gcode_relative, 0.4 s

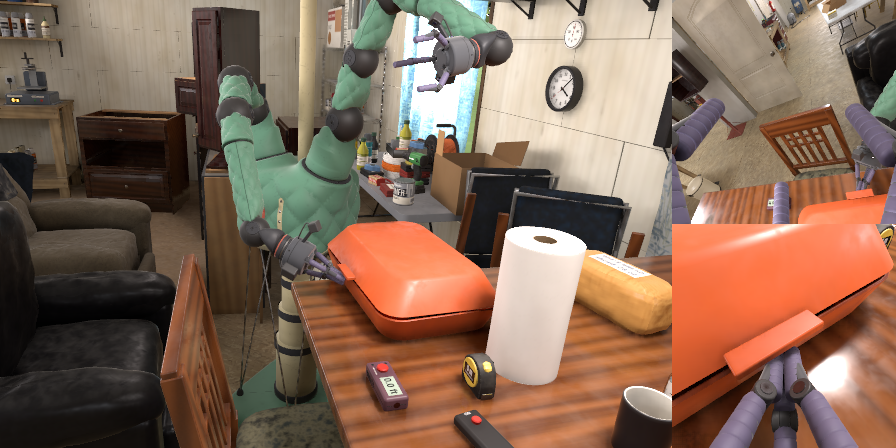R 408 411 972, -22 91 -35, 80 37 47, 2. L 311 495 1467, 83 -53 -18, -55 -84 -4, 102. Camera 1348 936 1497, -81 -47 -34, -52 86 4

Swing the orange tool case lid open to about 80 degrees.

T1 G91 G1 X-8.5 Y7.3 Z54.0 A-2.4 B-0.4 C-0.6 S0.0
T2 G91 G1 X-0.1 Y-0.1 Z0.0
